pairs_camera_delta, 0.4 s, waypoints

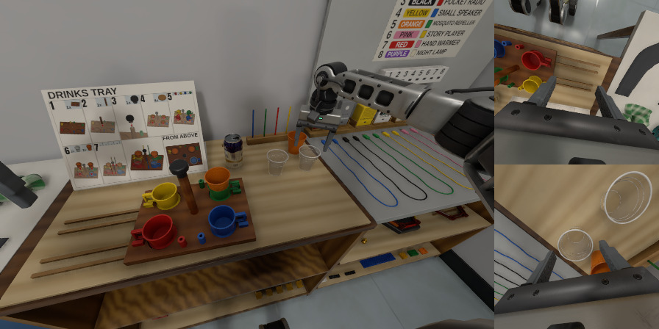R 210 -66 583, 0 75 66, -95 -21 25, 82. L -359 54 244, 0 75 66, -98 15 -16, 75. Base. Head -13 41. Camera 444, 0 -75 -66

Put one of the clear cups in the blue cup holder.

R: position x=+2 y=+27 z=+23
